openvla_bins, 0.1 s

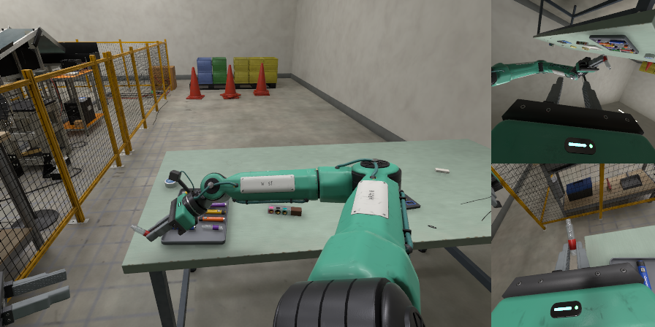R -243 184 683, -82 58 5, -19 -35 92, 14. L -329 216 463, 78 -11 62, -62 -29 73, 40. Camera 597, 0 -89 -46

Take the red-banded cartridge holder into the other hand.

124 133 109 123 114 144 1 128 128 128 128 128 128 92
